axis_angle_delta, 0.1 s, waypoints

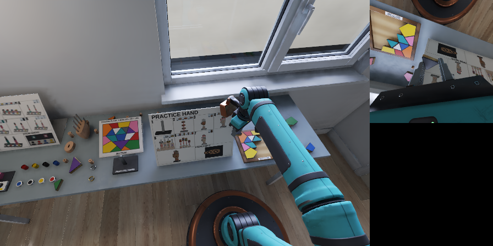R 415 -116 221, 0 1 -100, -22 98 1, 34. Camera 140 298 898, 51 -26 -82, -45 -89 1

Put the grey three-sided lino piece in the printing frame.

position: -1.0 -9.3 -2.2; rotation: -0.03 0.02 -1.00 23.0; gripper: 3.2
